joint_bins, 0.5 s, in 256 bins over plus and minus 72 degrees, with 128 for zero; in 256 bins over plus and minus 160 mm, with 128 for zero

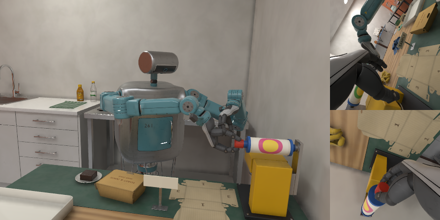R joints 105 2 -85 57 -89 48 21, 691 128 264, 72 68 -10, -27 14 -95, 23, tips 16 26 124, 22 64 124, 4 65 124. L joints 51 55 -15 126 78 -73 -16, 500 221 238, 42 -8 -91, -46 84 -29, 70, tips 15 -4 124, 21 -89 126, 4 -89 125. Torso joints 236. Base. Camera 1397 -416 545, -92 34 -19, 35 94 3

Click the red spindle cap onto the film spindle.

128 130 128 131 127 128 130 96 127 100 135 129 148 133 128 141 130 128 128 128 128 128 128 128 185 128 128 128 128 128 128 128 128 128 128 128 128 128
